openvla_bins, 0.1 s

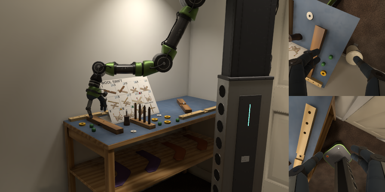R 674 -18 1973, 0 98 21, 94 7 -33, 70, tips 0 -44 146, 12 43 147, -12 43 147. L -259 88 1476, 9 92 39, -52 37 -77, 84, tips 0 51 146, 12 -50 147, -12 -50 147. Base. Camera 1351, 0 -98 -21

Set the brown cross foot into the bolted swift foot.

128 128 128 128 128 128 141 128 128 128 128 128 128 128 128 128 128 128 128 128 128 128 171 128 128 128 128 128 128 128 128 128 127 130 119
